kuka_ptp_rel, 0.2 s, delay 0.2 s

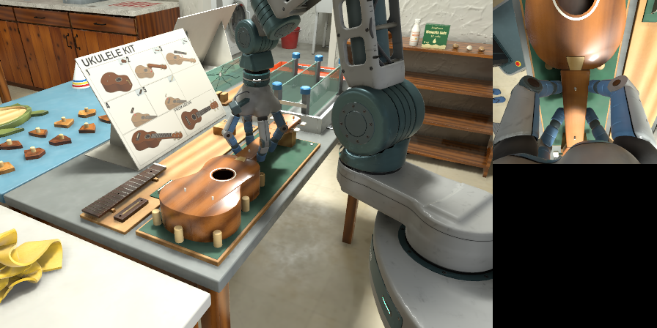R joints 49 -1 9 125 0 46 22, 378 -355 61, 1 0 -100, 34 -94 1, 57, tips 0 -38 157, 40 0 157, 0 38 157, -37 0 157. Torso joints 537. Base. Camera 349 516 495, 5 -88 -48, -100 -5 -1

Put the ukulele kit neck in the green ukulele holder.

GRIP(64.1)
SET_thumb({thumb_x 0.0, thumb_y -7.7, thumb_z 1.2})
SET_index({index_x 10.8, index_y 0.5, index_z 2.1})
SET_middle({middle_x -1.0, middle_y 10.3, middle_z 2.1})
SET_ring({ring_x -9.8, ring_y 0.5, ring_z 2.1})
